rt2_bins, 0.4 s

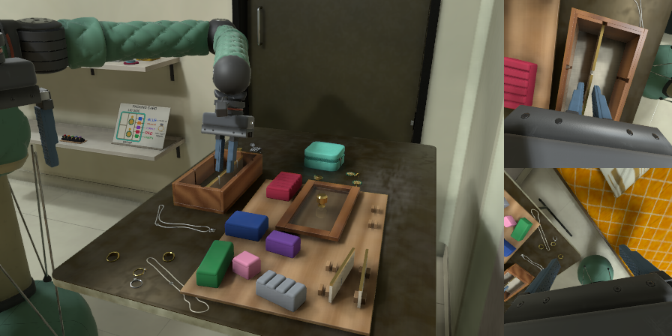R 772 -67 247, 0 0 -100, 0 -100 0, 110. L 601 423 56, 11 -24 -97, -91 -41 0, 16. Camera 1320 -184 441, -67 64 -38, 70 72 -1

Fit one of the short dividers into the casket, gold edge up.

0 128 128 128 128 128 128 0 177 116 153 148 136 124 208
